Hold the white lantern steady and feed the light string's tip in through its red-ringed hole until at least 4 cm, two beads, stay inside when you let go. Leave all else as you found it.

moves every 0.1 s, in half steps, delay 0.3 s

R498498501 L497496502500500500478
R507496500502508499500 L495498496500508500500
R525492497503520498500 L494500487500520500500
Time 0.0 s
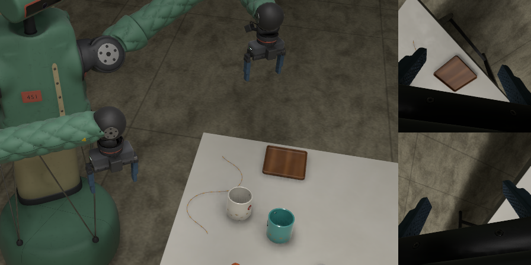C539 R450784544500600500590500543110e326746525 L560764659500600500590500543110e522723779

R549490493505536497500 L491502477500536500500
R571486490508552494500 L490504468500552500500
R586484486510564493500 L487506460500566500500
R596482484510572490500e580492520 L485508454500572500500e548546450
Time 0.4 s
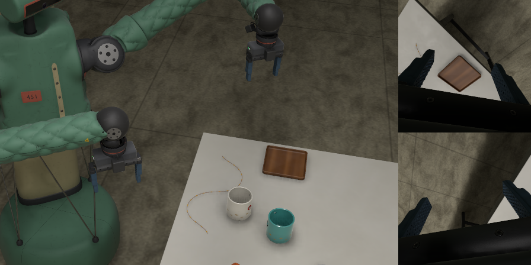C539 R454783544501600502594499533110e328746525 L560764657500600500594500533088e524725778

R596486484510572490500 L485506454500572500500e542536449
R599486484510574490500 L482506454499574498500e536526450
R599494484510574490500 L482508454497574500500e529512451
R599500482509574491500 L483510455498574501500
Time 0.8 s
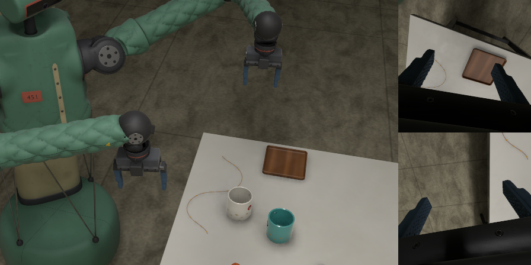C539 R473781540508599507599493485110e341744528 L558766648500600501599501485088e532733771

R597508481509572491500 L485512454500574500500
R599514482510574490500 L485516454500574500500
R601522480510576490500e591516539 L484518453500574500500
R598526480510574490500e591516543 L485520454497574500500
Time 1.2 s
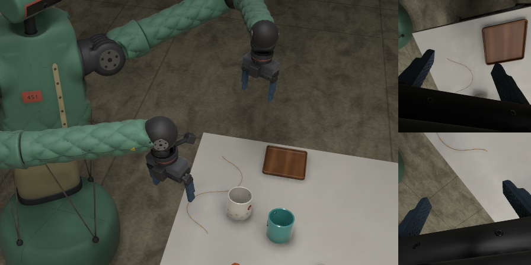C539 R495781537517598508576492436110e357743533 L555769638500600500577501436088e537736762

R589524484508566490500 L485520457497570500500
R573522486506554491500 L486522463498562501500
R562520491505546494500e573480552 L486520463500560500500
R545516495505536497500e563420568 L485522464500556500500
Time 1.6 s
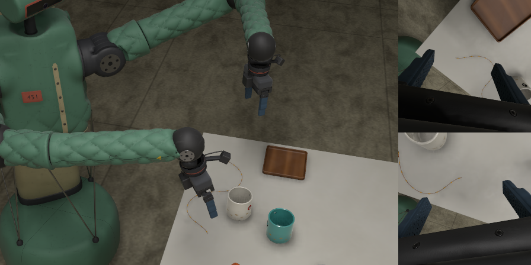C539 R516786532526596505532496405110e374745540 L552773628500600501531500405088e539732754

R528500495502524496500e554404574 L487522468497552500500
R516494491499518496500e548434564 L487524468497556500500
R507494493e536480538 L485532461500562500500
Re526508516 L484538453500570500500
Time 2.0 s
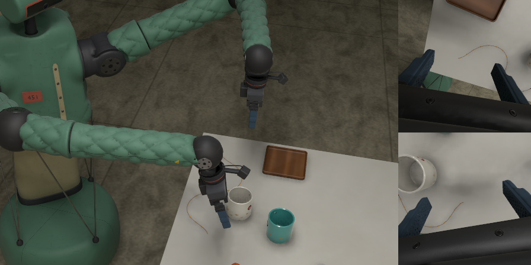C539 R530791530530595500500500400110e387731554 L550780619500600501484501401088e541728745

L486538452500574500500
L487538453498574501500
L487534460498566501500
L487528468497556500500
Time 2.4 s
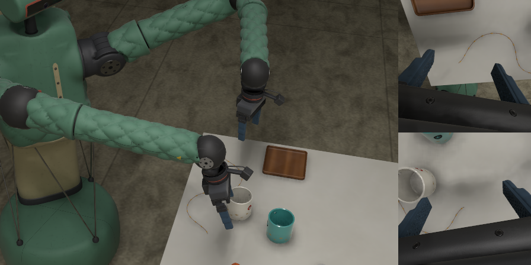C539 R531791529531595499496500400110e389726558 L547788609500600501438501422088e543725735

L490520475497544500500
L493512483500528500500
L495504493500512500500
L496498498
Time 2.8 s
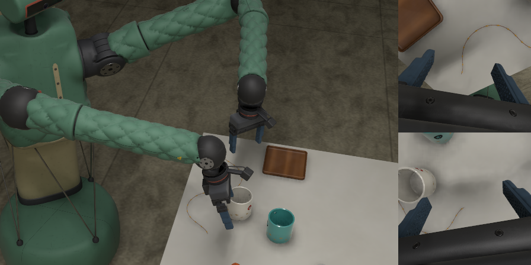C539 R531791529531595498496500400110e389726558 L546794602500600500413500451088e544725729

hold
hold
hold
hold
R495496503 L497494502
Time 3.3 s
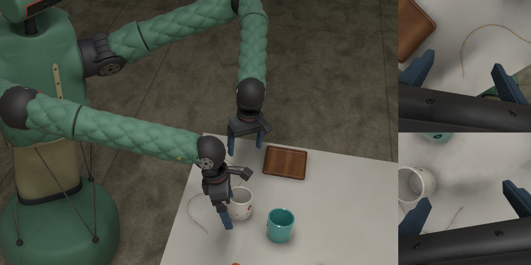C539 R531791529531595498496500400110e389726558 L545796600500600500409500459088e544724726

R495494503 L495492503
R494494502
hold
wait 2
R507498520501498487500e505494511 L497518510500500500460
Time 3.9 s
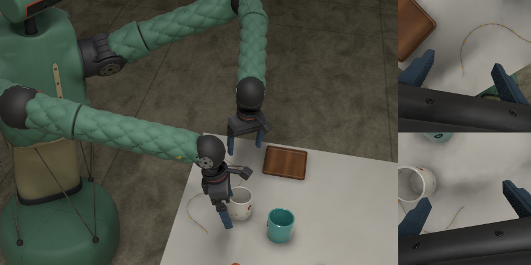C539 R530791529531595498496500400110e389726557 L545795601500600500409500459088e544724727

R513502540499498471500e491468509 L496542515500500500460
R521502561499496457500e477456506 L495558521500502500460
R527504577500492444500e473464500 L495562521499502498460
R531506586501492436500e478480496 L496560515500500500460
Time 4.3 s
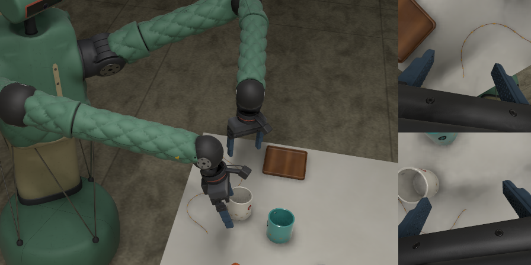C539 R532791532537593499497500400110e388724558 L545799601500600500409500459088e544725727

R530510589501492436500e490500492 L499552508
R528526575501492446500e509526489 L497540502
R528546564502492454500e528550488 L497534502
R522560538500496473500 L498520501
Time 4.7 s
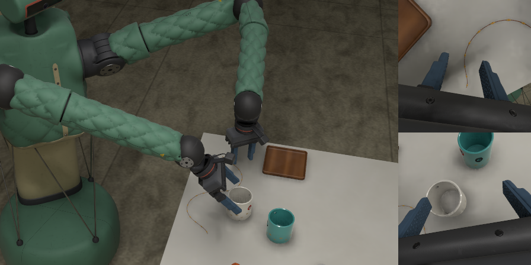C539 R539794550574567502502500400110e379710559 L545813605500600500409500460048e546732729

R512562511
R505550504500500497500
R498538501
R497518502
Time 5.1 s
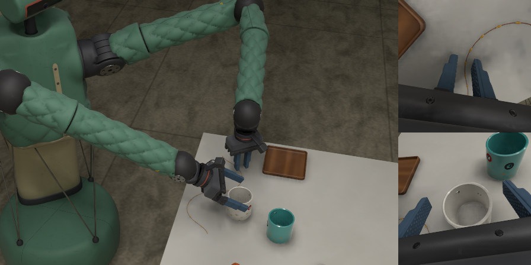C539 R544804558586550504505499400110e383715559 L545818605500600500409500460020e547733728

hold
hold
hold
R497496500500500500460
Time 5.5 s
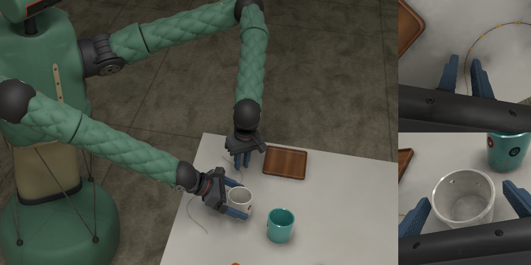C539 R544811558587550505505500400110e385721557 L545818605500600500409500460020e547734729

R497496500500500500460 L497500500
R497496502500500500460 L497504500
R497496502500500500460 L497506502
R497496502500500500460 L497508502
R498496501499500498490 L497508502
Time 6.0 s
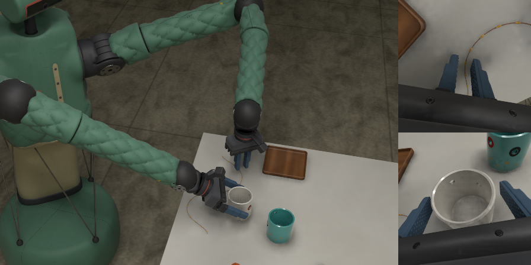C539 R544811558586550505505500400080e385721557 L545819605500600500409500460020e547734728

R498496501499500498490 L498506501
R497496502500500500490 L498506501
L498506501
L497508502
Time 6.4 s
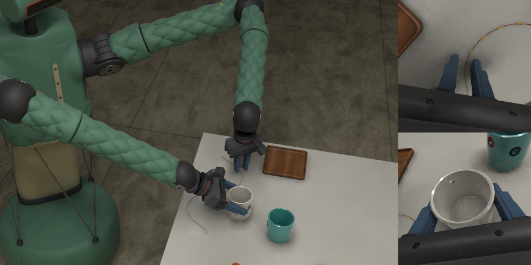C539 R544811558587550505505500400074e385721557 L544821605500600500409500460020e547734728

L498496501
hold
hold
L497496502
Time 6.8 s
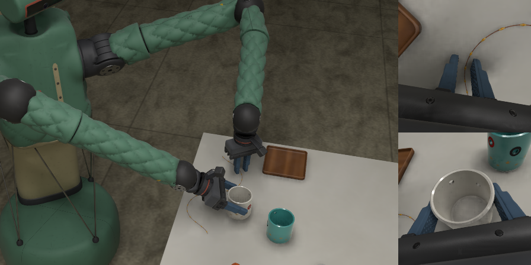C539 R544811559586550505505500400074e385721557 L545822605500600500409500460020e547734727

hold
hold
hold
L497498502500500500480
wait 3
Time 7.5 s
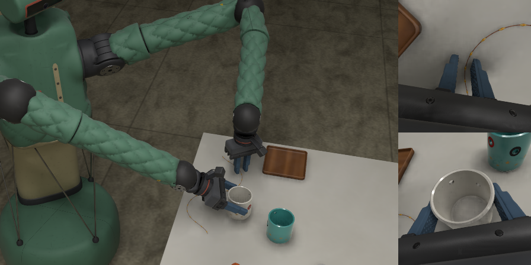C539 R544811559586550505505500400074e385721557 L545822605500600500409500460020e547734728

hold
hold
R497476502 L502482499
R496456505 L508464494
R494438509 L515450487499496498500
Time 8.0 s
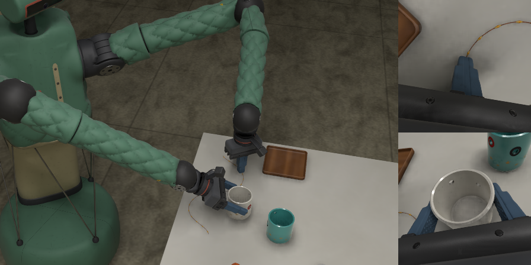C539 R544811559586550505505500400074e385721557 L544822605500600500409500460000e547734728

R490432517 L522448482499490498500
R485442535 L533460474500482500500
R480458558 L544476469500474500500
R473476580 L548488467500470500500
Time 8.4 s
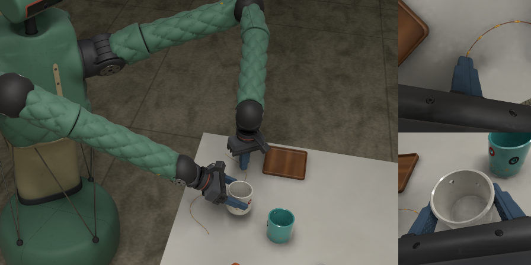C539 R544805559586550505505500400074e384716559 L547817603500600500409500459000e547732727

R467486592 L546490468500468500500
R464494598 L538490474499474498500
R466496597 L526492482499482498500
R467498592 L512492489
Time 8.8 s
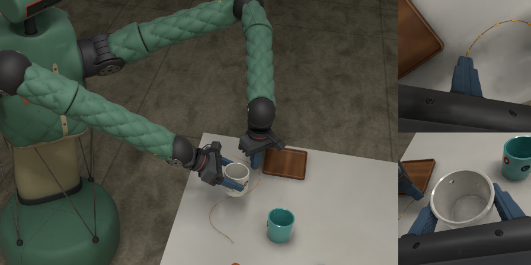C539 R540796570587550505505500400074e383703568 L556811597500600500417500444000e546727721

R470502582 L502494496500496500500
R475510562
R484516540 L498498501
R490522521
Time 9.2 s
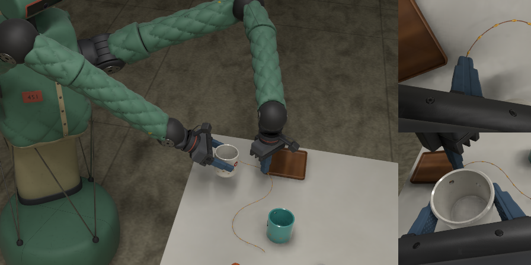C539 R533796593587550504505500400074e386687586 L562810593500600500426500432000e545724715

R494526512
R495526506
R496526505
R498526504
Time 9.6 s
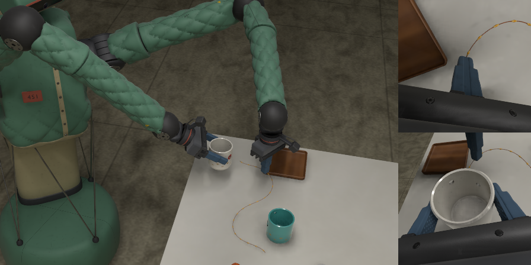C539 R530800600586550505505500400074e389687590 L562810592500600500427500432000e545725715

R495526503
R497520502
R497510502
R497504502
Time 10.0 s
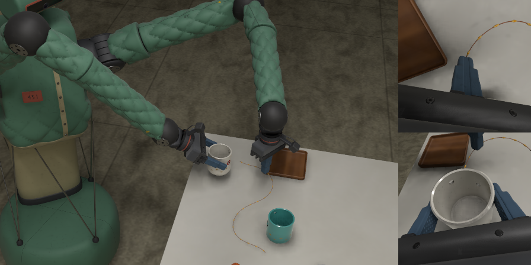C539 R530806601587550505505500400074e391690589 L562810593500600500427500432000e545725715

hold
hold
R497494500
hold
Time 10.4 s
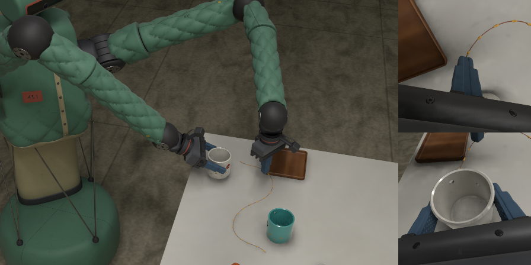C539 R530810601587550505505500400074e393692589 L562810592500600500427500432000e545725715

hold
R497498502500498500500
R497500502500492500500
R497500502500488500500
R497502502502488499500
R497502502
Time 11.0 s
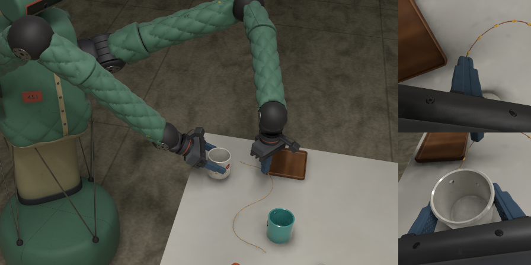C539 R530810602586550506507500400074e392693586 L562810593500600500427500432000e545725715

R497502502499496498500
R498496504500500500500
R497496502500500500500
hold
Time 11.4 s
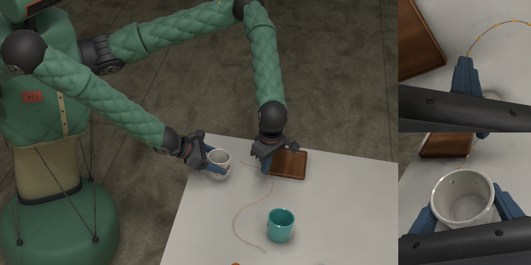C539 R530811601586550511513501401074e390697579 L562810592500600500427500432000e545725715

hold
hold
hold
L495496489500496500500
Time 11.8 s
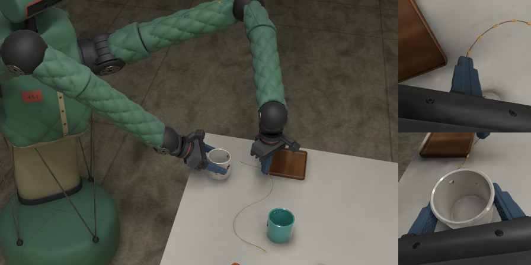C539 R530811602586550512513500401074e390697579 L562810593500600500427500432000e545725715

L492496474500494500500
L488494465500492500500
L487494460500490500500
L489496466499492498500
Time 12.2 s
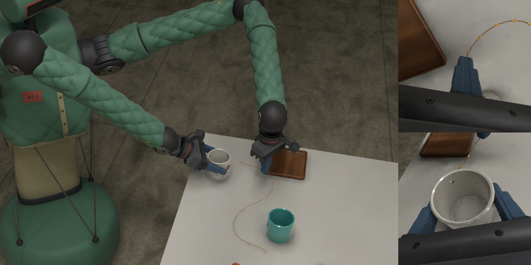C539 R530811602586550512513500401074e389697579 L562810591499600500428500431000e545723712

L492496474499494498500
L494496487
hold
R498496501
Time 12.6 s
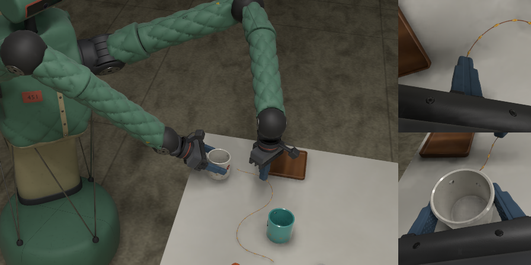C539 R530811602586550512513500401074e390697579 L560810584500600500432500427000e544721705

hold
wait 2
L489492505
L480488509
L474488511
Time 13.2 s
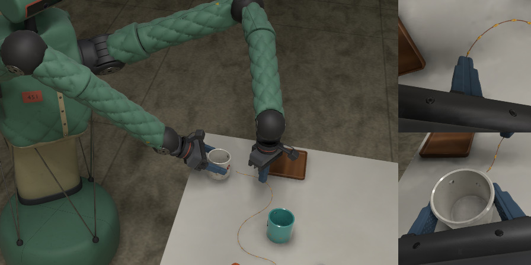C539 R530811602586550512513500401074e390697579 L560810582500600500433500426000e543720704

L475490510
L480492509
L484494509
L487496509
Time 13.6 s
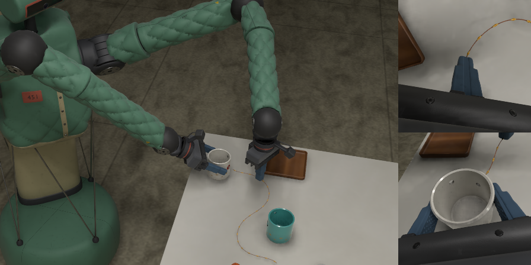C539 R530811602586550512513500401074e390697579 L556809583500600500433500426000e543720705

L490496510
L490498510
L488498511
L487496509
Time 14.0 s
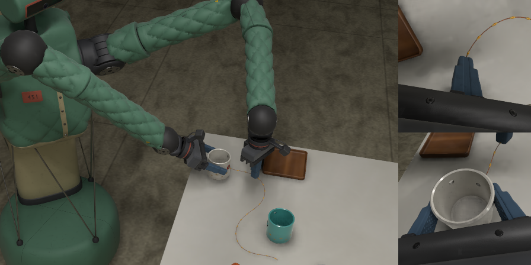C539 R530811602586550512513500401074e390697579 L553808585500600500433500426000e543719708

L487496509
hold
hold
L496496501
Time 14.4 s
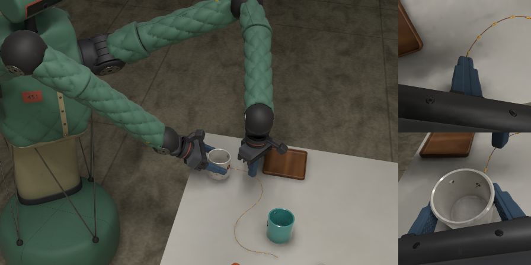C539 R530811602586550512513500401074e390697579 L551809587500600500433500426000e543720709

hold
hold
hold
L486500508503500505500
L475502513506500508500
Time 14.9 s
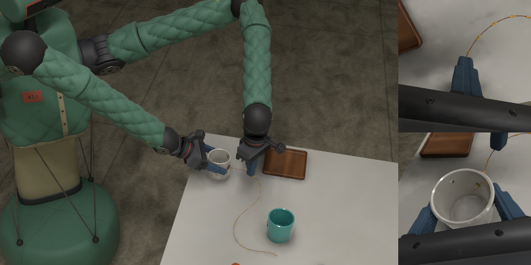C539 R530811602586550512513500401074e390697579 L550809587500600500433500426000e543720710

L468504513507500510500
L465502512507500510500
L465502512507500510500
L468500513507500510500
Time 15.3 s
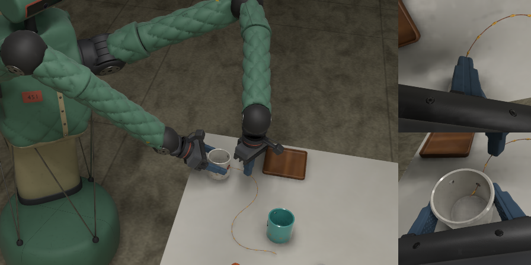C539 R530811602586550512513500401074e390697579 L546810589495600503433499426000e543720710

L470500513507500510500
L473498514506500508500
L481498508503500505500
L491496504
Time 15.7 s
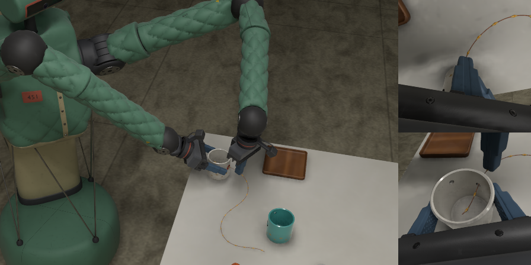C539 R530811602586550512513500401074e390697579 L540811592488599508433498426000e544721709

hold
hold
L498496501500500500514
hold
hold
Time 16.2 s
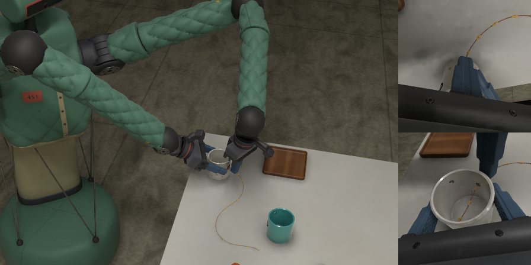C539 R530811602586550512513500401074e390697579 L538811593486598510433498426000e544721709

hold
L497494500
L500478497
L507460495
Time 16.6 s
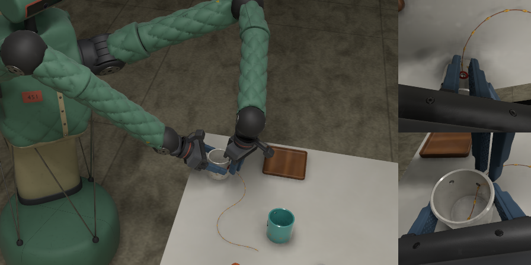C539 R530811602586550512513500401074e390697579 L538811593486598510433498426014e544721709

L518442487
L531432478
L539432472
L543436470
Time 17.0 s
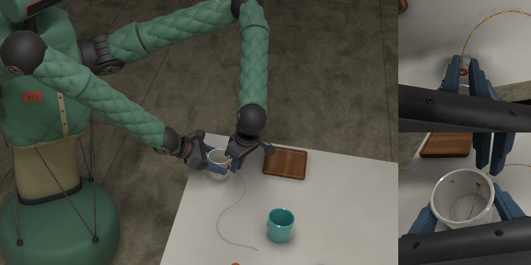C539 R530811602586550512513500401074e390697579 L539807592486598510433498426014e543720709

L532452475
L521464485
L508482494
L502490499
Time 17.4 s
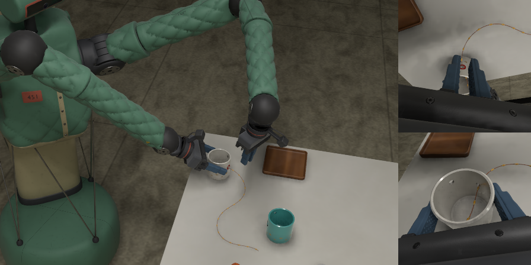C539 R530811602586550512513500401074e390697579 L547794586485598510433497426014e541716705

hold
hold
R498496501500500500522
hold
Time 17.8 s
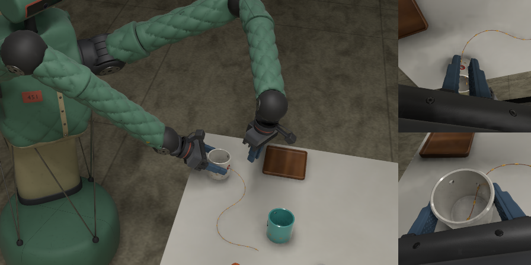C539 R530811602586550512513500401074e390697579 L550790584486598510433498426014e541715703

hold
hold
R496494501
R487480499
R479462498
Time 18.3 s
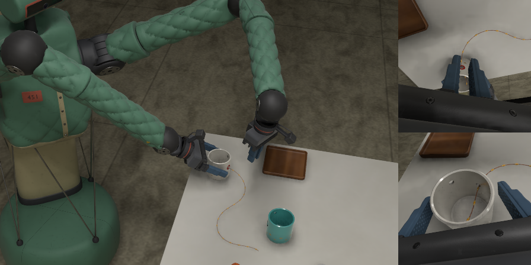C539 R530811602586550512513500401096e390697579 L550790584486598510433498426014e541714703

R466440497
R456428497
R448424495
R449430494
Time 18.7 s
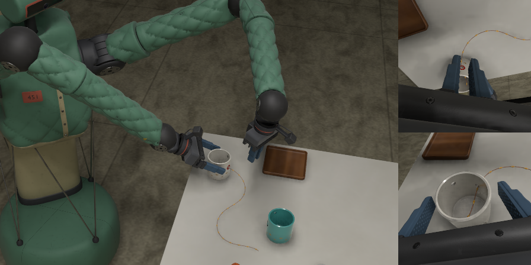C539 R527806601586550512513500401096e387695579 L550790584486598510433498426014e541714703

R461448496
R474464498
R486478500
hold
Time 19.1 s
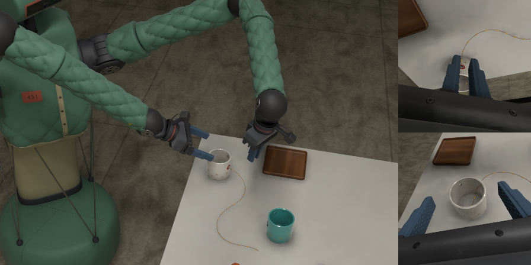C539 R517792600586550511513500401096e374684579 L550790584486598510433498426014e541714703

hold
hold
hold
hold
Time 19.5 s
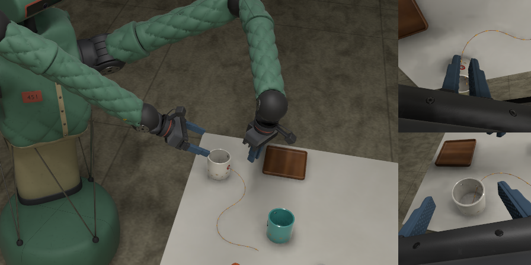C539 R515789600586550512513500401096e369681579 L550790584486598510433498426014e541715703

hold
hold
hold
hold
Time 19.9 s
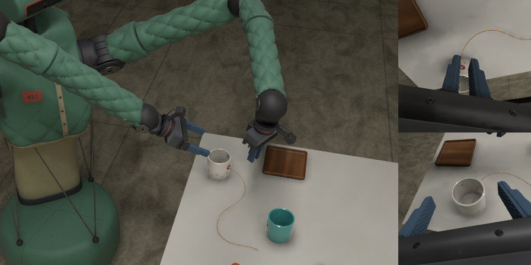C539 R515789600586550512513500401096e369681579 L550790584486598510433498426014e541715703

hold
hold
